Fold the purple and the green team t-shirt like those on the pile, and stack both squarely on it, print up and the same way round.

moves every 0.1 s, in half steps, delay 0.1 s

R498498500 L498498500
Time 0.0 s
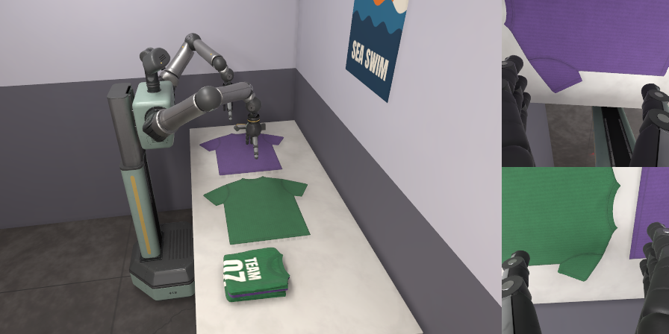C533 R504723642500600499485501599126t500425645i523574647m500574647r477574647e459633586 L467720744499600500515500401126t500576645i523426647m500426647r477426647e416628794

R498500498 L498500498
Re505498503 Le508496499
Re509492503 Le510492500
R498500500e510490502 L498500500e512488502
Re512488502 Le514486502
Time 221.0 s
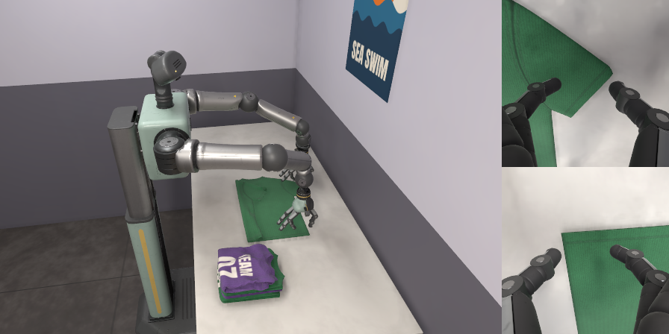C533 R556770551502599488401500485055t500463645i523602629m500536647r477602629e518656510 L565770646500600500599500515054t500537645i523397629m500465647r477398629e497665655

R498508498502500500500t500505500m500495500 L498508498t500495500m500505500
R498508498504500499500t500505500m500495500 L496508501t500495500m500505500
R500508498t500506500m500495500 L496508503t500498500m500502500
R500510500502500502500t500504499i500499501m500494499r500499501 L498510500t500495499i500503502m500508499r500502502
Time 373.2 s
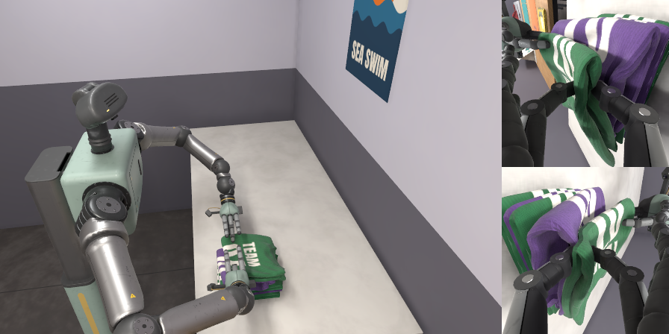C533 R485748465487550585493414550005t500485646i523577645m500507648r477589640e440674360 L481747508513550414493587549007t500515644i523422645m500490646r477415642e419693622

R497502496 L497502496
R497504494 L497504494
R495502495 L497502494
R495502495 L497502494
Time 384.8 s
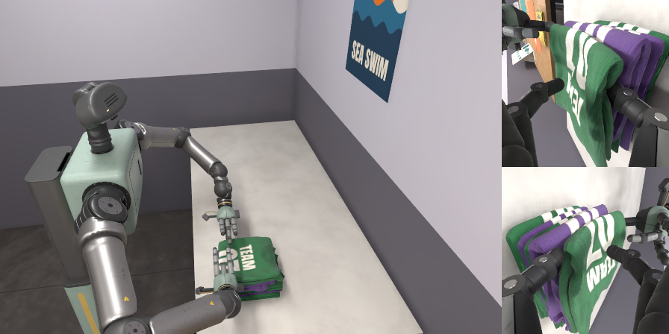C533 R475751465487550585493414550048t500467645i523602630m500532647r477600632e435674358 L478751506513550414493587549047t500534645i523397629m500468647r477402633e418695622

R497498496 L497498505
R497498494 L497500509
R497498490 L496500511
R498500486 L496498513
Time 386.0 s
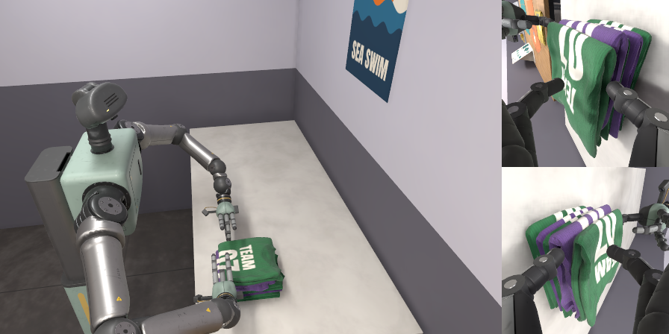C533 R475751457487550585493414550048t500467645i523602630m500532647r477600632e431671356 L476751514513550414493587549047t500534645i523397629m500468647r477402633e414692625

R498500490 L498500512
R497500492 L497500509
R497498494 L497500507
hold
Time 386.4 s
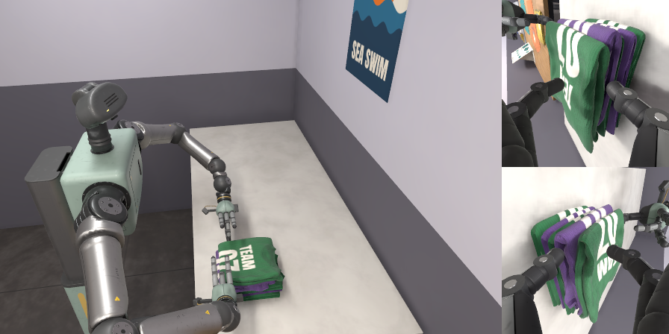C533 R475751455487550585493414550048t500467645i523602630m500532647r477600632e430671355 L476751516513550414493587549047t500534645i523397629m500468647r477402633e412691626

hold
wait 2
R498496498498500500500t500496500m500503500 L496496503502500502500t500504500m500496500
R499492496496500499500t500493500m500507500 L497492507504500501500t500507500m500493500
R501488492494500499500t500490500m500510500 L498488510506500501500t500510500m500490500
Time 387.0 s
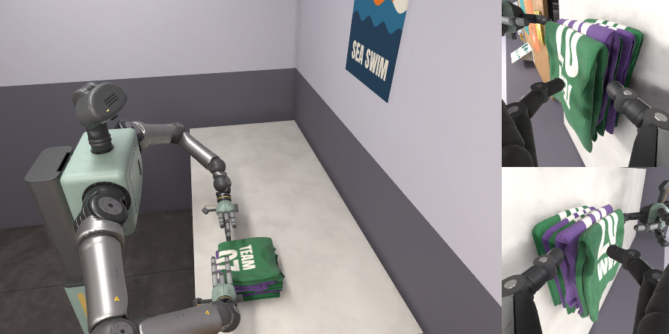C533 R475751454487551585493414550048t500466645i523602630m500532647r477600632e430670355 L476751517513551415493586550048t500534645i523397629m500468647r477402633e412691626

R500486490494500499500t500488500m500512500 L496486513506500501500t500512500m500488500
R502482488492500499500t500487500m500512500 L494484515506500501500t500513500m500488500
R502480486491500497500t500487500m500512500 L495480519508500501500t500513500m500487500
R503476481491500497500t500487500m500512500 L495474523510500500500t500513500m500488500
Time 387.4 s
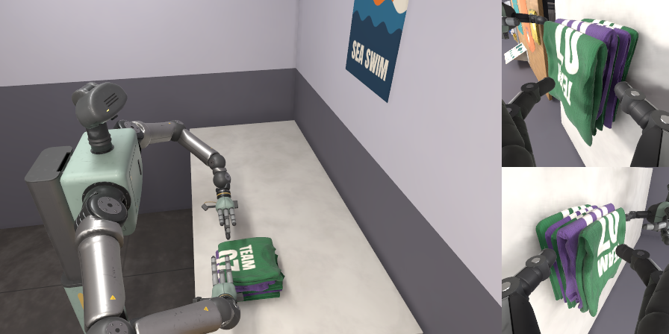C533 R475748452487555582492417555072t500455645i523602630m500544647r477600632e429668354 L476749519512555417492584554071t500545645i523397629m500456647r477402633e412688628

R503472481492500499500t500487500m500512500 L493474523508500501500t500513500m500488500
R505470483490500500500t500486500m500512500 L495472523509500503500t500514500m500488500
R506470485490500498500t500487500m500512500 L495470521510500502500t500513500m500488500
R506470487490498498500t500490500 L495470519510500502500
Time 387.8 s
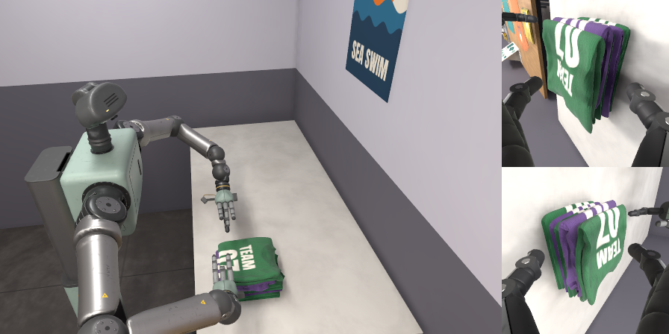C533 R477743448488561578491421560100t500441645i523602630m500558647r477600632e426665353 L475743525512560421491580560100t500559645i523397629m500441647r477402633e410683630

R506470485490500500500m500505499 L495470519510500502500t500506500
R506468485490500500500 L497468519510500502500
R506468487490500498500 L495468519510500500500m500499500
R506468489490500498500m500501500 L495468517512500500500
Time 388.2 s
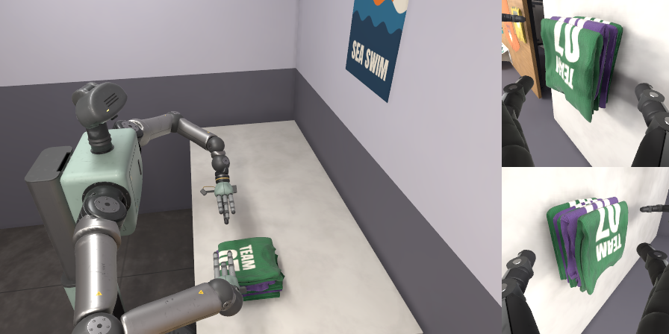C533 R479737444489567574490426566117t500432645i523602630m500567647r477600632e425662352 L475737529511567426490575566117t500568645i523397629m500433647r477402633e410678631

R508466489488500500500 L495466517512500502500
R508466489488500500500 L495466517510500502500e510470502
R509466491490498498500 L496466517510500502500e509472503
R509466493491498497500 L496466515510500502500
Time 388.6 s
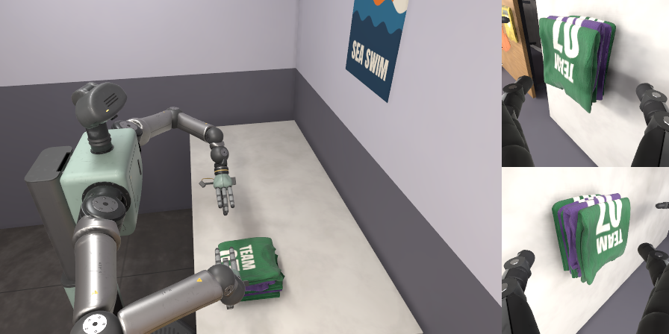C533 R481730441490573567490432572119t500431645i523602630m500568646r477600632e425661352 L474730533511573432489568572119t500569645i523397629m500432647r477402633e411673632

R507466493492500499500 L494466513509500503500
R507470493492500499500 L496468511508500501500
R505472495491500497500 L496470511508500501500
R506476497492500499500 L497476507508500501500
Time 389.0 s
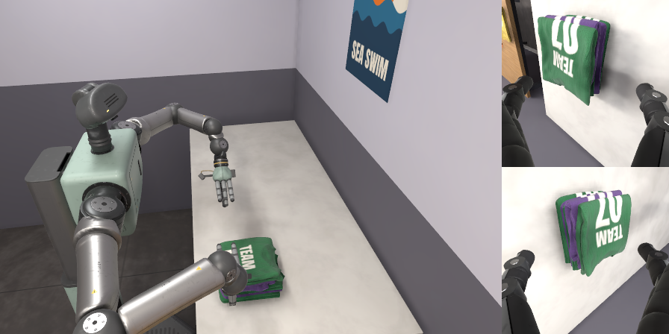C533 R483723439490577563488437577119t500431645i523602630m500568647r477600631e427660353 L473723536510578438488563577119t500569645i523397629m500432647r477402633e413669632

R504480499492500499500e517494505 L497480507506502501500
R504486499494500499500e515492504 L499484504506502501500
R502488500494500499500 L498486502506500501500
hold
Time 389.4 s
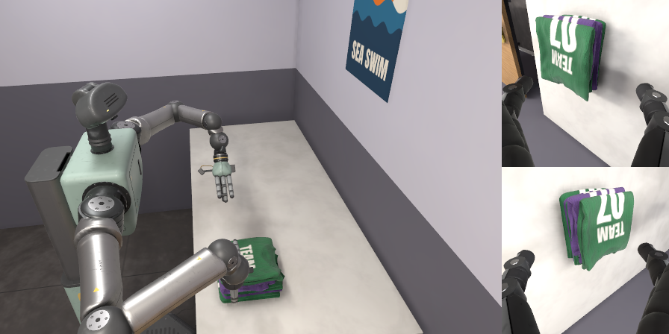C533 R485719439491581558488441580119t500431645i523602630m500568647r477600631e429659354 L473719537509581442488559580119t500569645i523397629m500432647r477402633e415666632

hold
R496498501
hold
hold
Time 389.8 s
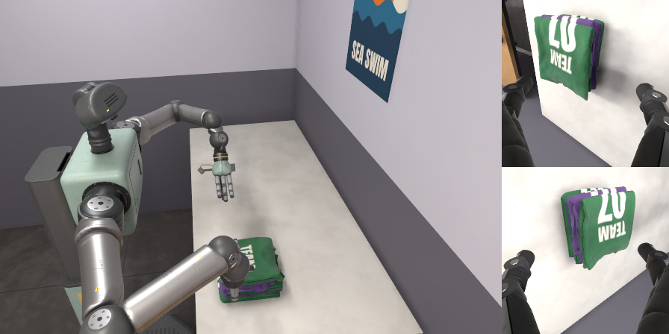C533 R485718438491582557488443581119t500431645i523602630m500568647r477600631e430659354 L473718537509582443487557581119t500569645i523397629m500432647r477402633e416665631

hold
hold
hold
hold
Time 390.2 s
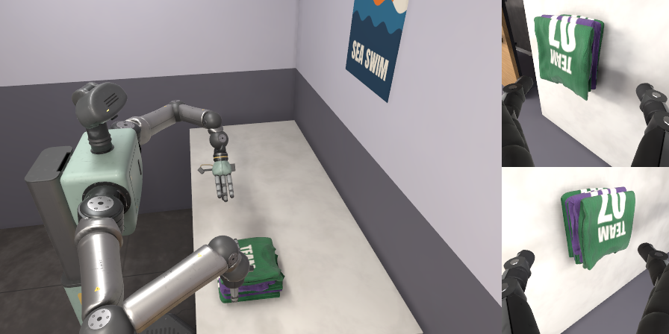C533 R485718438491582557488443581119t500431645i523602630m500568647r477600631e430659354 L473718537509582443487557581119t500569645i523397629m500432647r477402633e416665631

hold
hold
hold
hold
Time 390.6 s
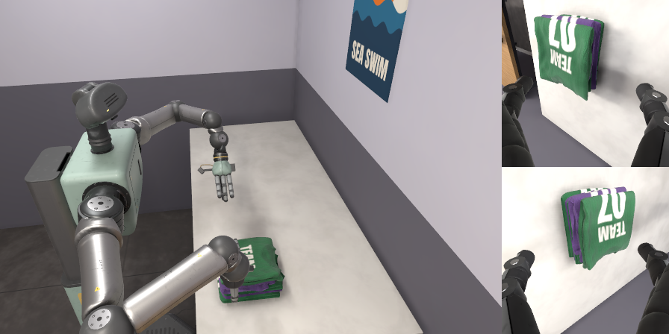C533 R485718438491582557488443581119t500431645i523602630m500568647r477600631e430659354 L473718537509582443487557581119t500569645i523397629m500432647r477402633e416665631

done
